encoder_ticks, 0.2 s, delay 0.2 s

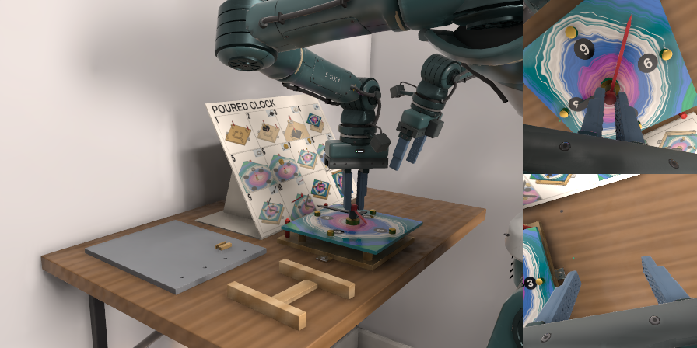R joints 76 65 -101 135 -130 73 74, 366 -229 133, 32 0 -95, 6 -100 2, 76. L joints 82 12 -109 103 -104 72 -127, 352 -9 84, 1 0 -100, 67 75 0, 14. Torso joints 484. Base. Camera -147 773 354, 67 -71 -23, -72 -69 0
2912,2789,904,3582,571,2880,2888,76,2976,2188,812,3222,870,2871,599,14,484,0,0,2048

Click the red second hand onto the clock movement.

2913,2788,905,3579,574,2878,2885,76,2963,2184,802,3207,859,2860,595,0,483,0,0,2048
